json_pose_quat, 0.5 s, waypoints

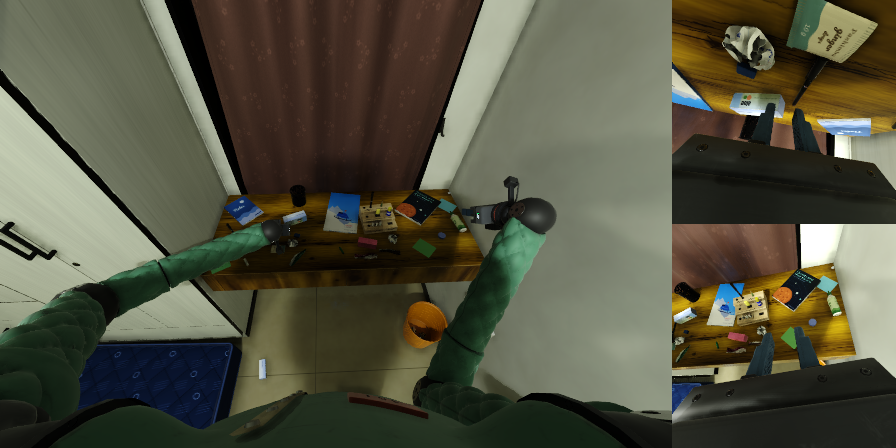R 666 -434 359, 73 10 -68, 14 -99 0, 29. L 843 242 64, 67 1 -74, -2 100 -1, 25. Base. Camera 140 1 912, 65 -1 -76, -1 -100 0
{"right": {"position": [0.666, -0.434, 0.359], "rotation": [0.029, -0.913, -0.062, -0.402], "gripper": 0.029}, "left": {"position": [0.843, 0.242, 0.064], "rotation": [0.360, -0.011, 0.933, 0.000], "gripper": 0.025}, "base": [0.000, 0.000, 0.000]}

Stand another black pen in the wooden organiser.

{"right": {"rotation": [0.030, -0.913, -0.062, -0.402]}, "left": {"position": [0.836, 0.267, 0.047], "rotation": [0.360, -0.012, 0.933, 0.002]}}
